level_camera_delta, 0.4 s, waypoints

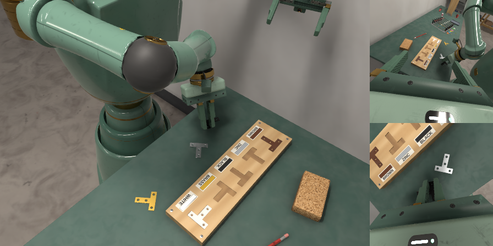R 65 632 580, 15 90 -41, -94 0 -34, 13. L 277 404 715, -40 40 -83, -91 -3 42, 110. Camera 676, 0 74 68, 100 0 0

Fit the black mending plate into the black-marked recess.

R521486468498450500495 L500500500
